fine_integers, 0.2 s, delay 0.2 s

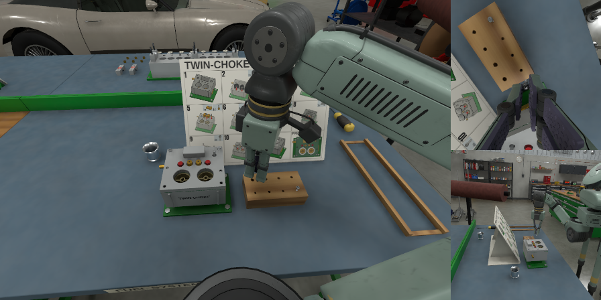R 504 10 999, 0 0 -100, -98 20 0, 8. Base. Head 13 45. Camera 235 18 1316, 69 15 -70, 22 -98 0
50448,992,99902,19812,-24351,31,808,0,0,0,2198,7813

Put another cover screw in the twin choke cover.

49621,2509,101111,25884,-17887,-46,773,11,-10,0,2193,7812
